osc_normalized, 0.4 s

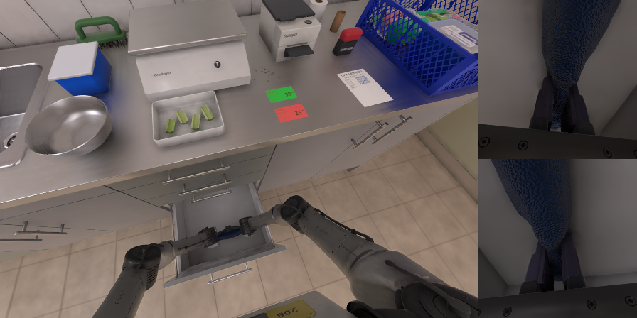R 264 -71 223, 0 0 -100, 100 0 0, 13. L 262 120 224, 0 0 -100, -100 0 0, 12. Base. Head -15 64. Camera 220 -16 1266, 42 -11 -90, -26 -97 0

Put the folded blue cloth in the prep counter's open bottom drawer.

[0.001, 0.002, -0.052, 0.000, 0.000, 0.000, 0.86, 0.004, 0.001, -0.054, 0.000, 0.000, 0.000, 0.87, 0.000, 0.000, 0.000, 0.000, 0.000]
